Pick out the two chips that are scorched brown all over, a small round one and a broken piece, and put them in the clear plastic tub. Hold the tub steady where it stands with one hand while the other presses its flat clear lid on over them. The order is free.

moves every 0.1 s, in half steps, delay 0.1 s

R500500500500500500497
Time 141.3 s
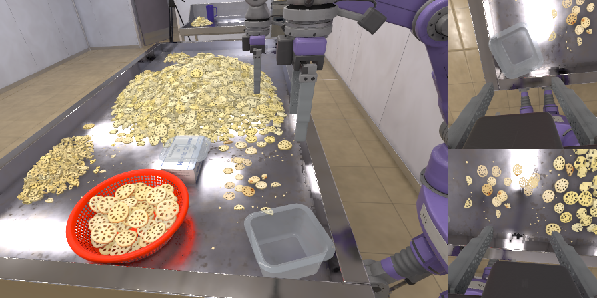C535 R515572432500600500511500599080e612528406 L523556347500600500510500599080e616522316

R498514493500498500500 L504512495501502503500
R494536481500496500500 L512532490503506508500
R490558469500494500497 L522552483505510515500
R488576459500494500500 L531570475506514519500
R486588452500492500497 L536582473507516522500
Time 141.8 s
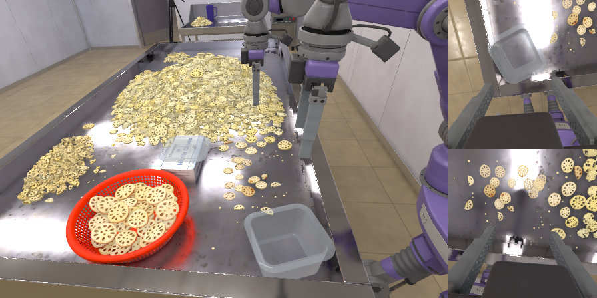C535 R513582427500600500507500600074e613527405 L527565344492600503516498599080e626518312

R486594452500490500500 L536586473509518522500
R486594452500490500497 L535586470509518522500
R484594451500492500500 L534584472507516522500
R484594451500492500497 L536584473507516522500
R486594452500492500500 L536584473509516522500
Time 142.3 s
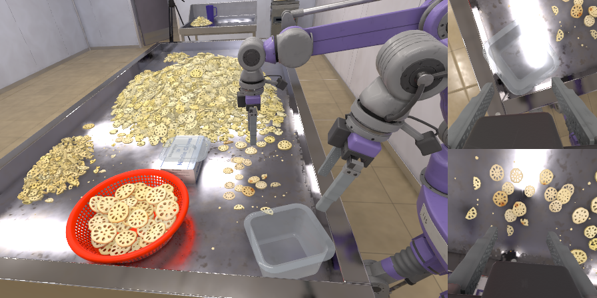C535 R509608414500600501499499600065e612528401 L537589336472595513533497595080e653516305

R487596456498492499497 L537584471509516522500
R487598461498494499500 L538584472507518522500
R489596466500496500497 L535580475507518520500
R492592471 L533576476506514519500
R494576476500500500497 L527562480504512517500
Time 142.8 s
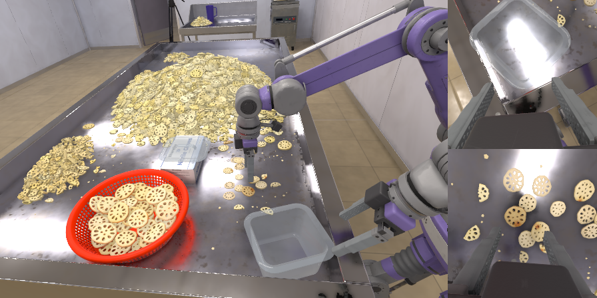C535 R506635403500600500493500600059e603534399 L547612329456586526548498588080e669518307

R495552485 L520542486505508510500
R498528495500500500497 L511522493502504505500
R499512497 L503508497
hold
hold
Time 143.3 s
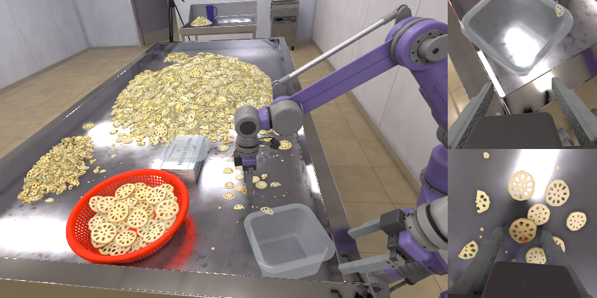C535 R505645400500600500493500600053e598538398 L550620326451582530552500585080e670519310

hold
R500502500
R500506500500500500497
R500510500500500500497
R500512500500500500497
R502512501
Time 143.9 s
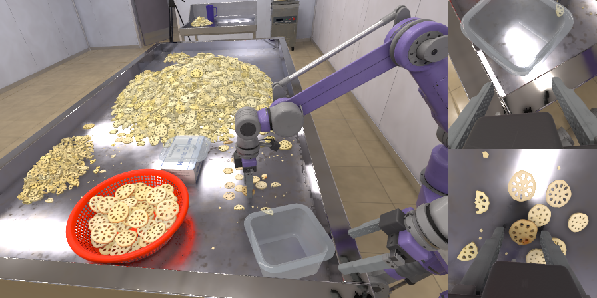C535 R505646400500600500493500600050e597539398 L550620326451582530552500585080e670519310

R502510501
R500510500
R498510499
R500510500
R500510500
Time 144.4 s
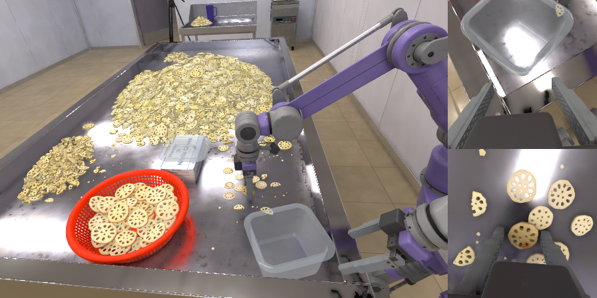C535 R505650400500600500493500600050e596540398 L550620326451582530552500585080e670519310

R500500500
hold
hold
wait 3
R500500500500500500497
hold
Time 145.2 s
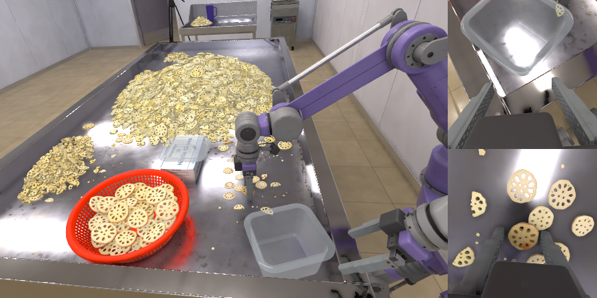C535 R505650400500600500493500600050e596540398 L550620326451582530552500585080e670519310

hold
R500500500500500500497
hold
R500500500500500500497
hold
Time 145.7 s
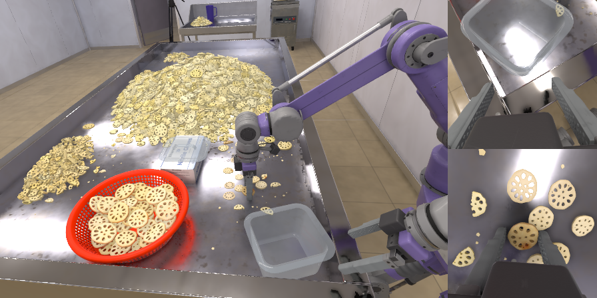C535 R505650400500600500493500600042e596540398 L550620326451582530552500585080e670519310

R500500500500500500497
hold
hold
R500500500500500500497
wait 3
R500478500
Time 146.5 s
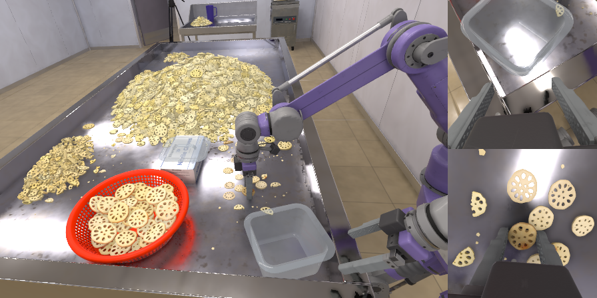C535 R505650400500600500493500600039e596540398 L550620326451582530552500585080e670519310

R501454498
R507438488
R509430476
R513418466
R516414459
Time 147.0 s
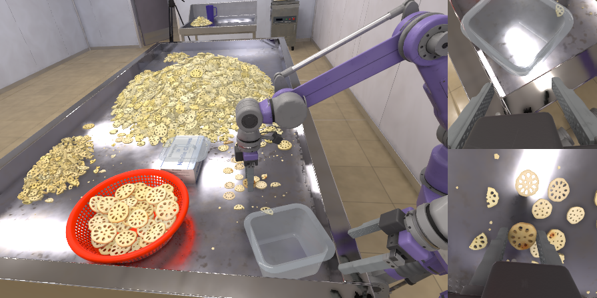C535 R506637397500600500493500600039e602535397 L550620326451582530552500585080e670519310

R521422446
R526436431
R531458418
R535480408
R536492405
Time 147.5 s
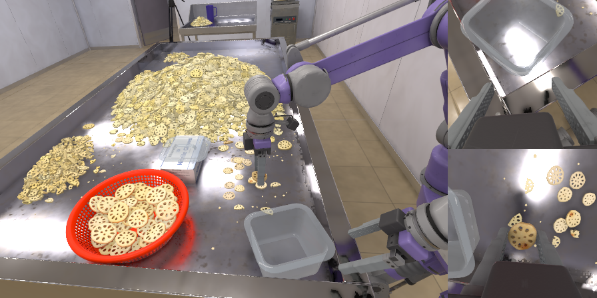C535 R513618381500600501493499600039e612528393 L550620326451582530552500585080e670519310

R536498405
R535500406
R535502406
R534502410
R531500418
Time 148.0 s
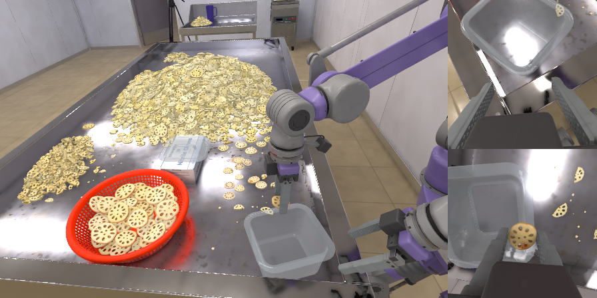C535 R524617352500600501493499600039e617525386 L550620326451582530552500585080e670519310

R523500438
R515500461
R506500483
R501500496
hold
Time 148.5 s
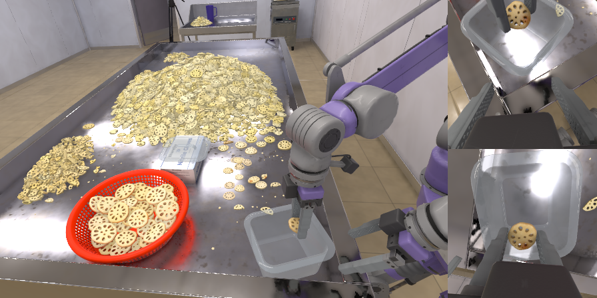C535 R529617340500600501494499600039e618525384 L550620326451582530552500585080e670519310

hold
R500522500
R500550500
R500574500
R500590500
R500594500
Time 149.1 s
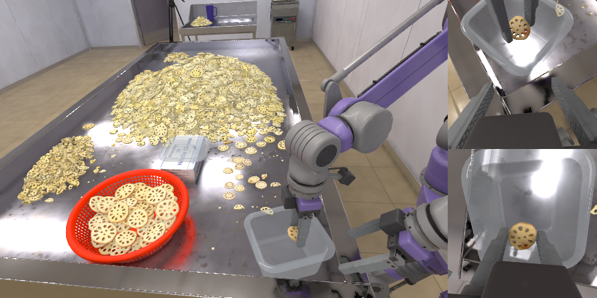C535 R529627340500600500493500600039e615527383 L550620326451582530552500585080e670519310

R500586500
R500564500
R500540500500500500512
R502520501
hold
